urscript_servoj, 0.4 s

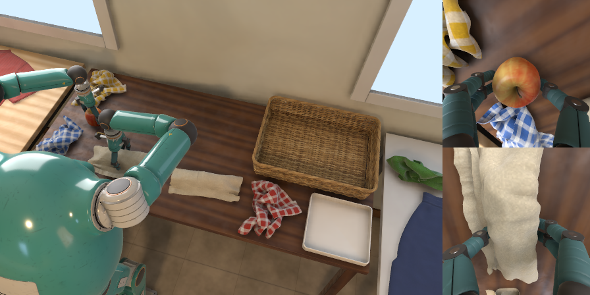R joints 85 28 -84 98 74 -78 84, 386 14 787, 0 0 -100, 100 9 0, 66, tips 0 -48 145, 12 35 147, -12 35 146. L joints 77 50 -73 79 -99 77 -78, 540 215 799, 0 0 -100, -54 -84 0, 68, tips 0 44 145, 12 -42 146, -12 -40 147. Torso joints 466. Base. Camera -326 -588 2050, 56 15 -81, 28 -96 2
servoj([1.4784, 0.4888, -1.4635, 1.7077, 1.2919, -1.3634, 1.4592]) # right
rq_move(122) # right
set_thumb([0.000, -0.048, 0.145]) # right
set_index([0.012, 0.035, 0.147]) # right
set_middle([-0.012, 0.035, 0.146]) # right
servoj([1.3510, 0.8770, -1.2741, 1.3764, -1.7209, 1.3374, -1.3567]) # left
rq_move(118) # left
set_thumb([0.000, 0.044, 0.145]) # left
set_index([0.012, -0.042, 0.146]) # left
set_middle([-0.012, -0.040, 0.147]) # left
set_torso([0.466])
set_base([0.000, 0.000, 0.0000])

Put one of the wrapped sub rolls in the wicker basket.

servoj([1.4823, 0.4916, -1.4599, 1.7138, 1.2954, -1.3680, 1.4620]) # right
rq_move(154) # right
set_thumb([0.000, -0.042, 0.145]) # right
set_index([0.012, 0.031, 0.146]) # right
set_middle([-0.012, 0.033, 0.146]) # right
servoj([1.3580, 0.8844, -1.2709, 1.3864, -1.7156, 1.3465, -1.3531]) # left
rq_move(152) # left
set_thumb([0.000, 0.034, 0.144]) # left
set_index([0.012, -0.034, 0.146]) # left
set_middle([-0.012, -0.030, 0.145]) # left
